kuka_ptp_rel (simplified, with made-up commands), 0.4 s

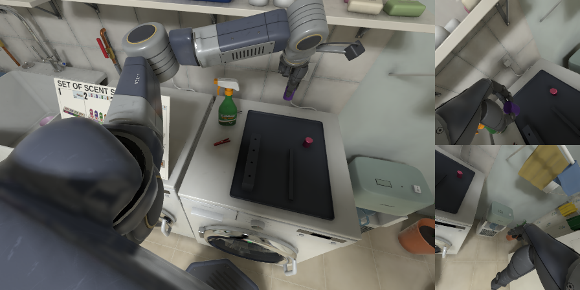R joints 96 49 -58 131 61 -101 10, 344 -343 205, 0 0 -100, 100 0 0, 96, tips 15 -12 123, 21 106 124, 4 106 125, -13 107 122, -28 104 102. L joints 36 98 -79 84 64 -85 63, 602 179 283, 0 0 -100, -97 -26 0, 19, tips 14 -29 124, 25 -62 125, 7 -64 126, -10 -43 56, -22 -42 51. Torso joints 623. Base. Head 39 52. Camera 92 47 627, 48 39 -79, 63 -78 0

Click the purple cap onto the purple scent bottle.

R: PTP_REL {A1 -0.49, A2 0.69, A3 0.62, A4 -0.05, A5 0.59, A6 -0.28, A7 0.57}
L: PTP_REL {A1 -7.32, A2 6.66, A3 4.09, A4 -2.19, A5 4.80, A6 -6.75, A7 1.38}
L: GRIP(4.7)
L: SET_thumb({thumb_x 1.5, thumb_y -0.2, thumb_z 0.0})
SET_torso({t1 -2.8})
